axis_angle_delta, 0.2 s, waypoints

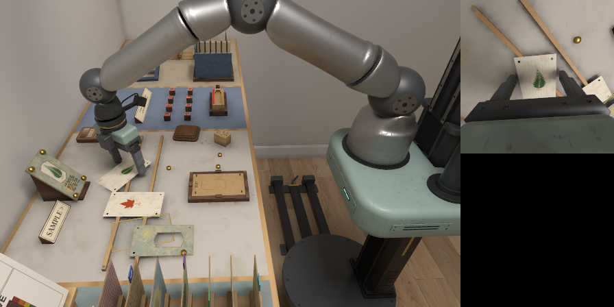R 677 -10 22, -11 0 -99, -79 60 9, 86. Base. Camera 445 642 574, -4 -78 -63, -100 4 1

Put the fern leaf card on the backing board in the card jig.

position: 0.0 0.0 -0.2; rotation: 0.01 -0.29 0.96 0.9
base: 0.0 0.1 0.0
